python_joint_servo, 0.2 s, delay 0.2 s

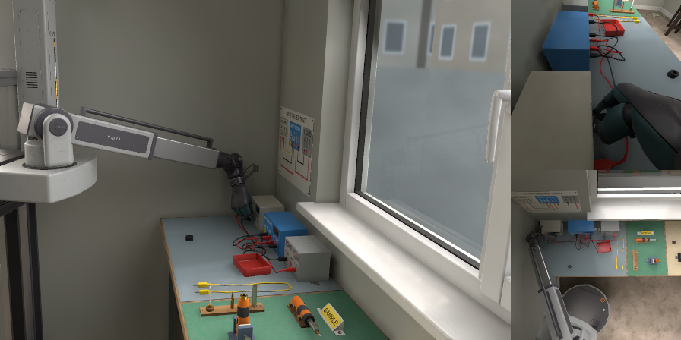R joints -46 74 267 -30 -78 160, 652 460 38, 46 26 -85, -7 -94 -33, 0, tips 9 47 118, 16 70 123, 6 33 70, -8 29 66, -17 31 58. Torso joints 690. Base. Camera 857 -1565 678, -10 97 -22, 99 11 4
arm.servo_j([-0.794, 1.300, 0.267, -0.520, -1.357, 2.786])
arm.gripper.move(0.000)
arm.move_thumb(0.009, 0.047, 0.118)
arm.move_index(0.016, 0.070, 0.123)
arm.move_middle(0.006, 0.033, 0.070)
arm.move_ring(-0.008, 0.029, 0.066)
arm.move_little(-0.017, 0.031, 0.058)
torso.move(0.690)
base.move(0.000, 0.000, 0.000)

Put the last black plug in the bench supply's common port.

arm.servo_j([-0.794, 1.300, 0.267, -0.520, -1.355, 2.786])
arm.gripper.move(0.009)
arm.move_thumb(0.014, 0.028, 0.121)
arm.move_index(0.015, 0.076, 0.123)
arm.move_middle(0.006, 0.034, 0.080)
arm.move_ring(-0.009, 0.030, 0.072)
arm.move_little(-0.017, 0.031, 0.065)
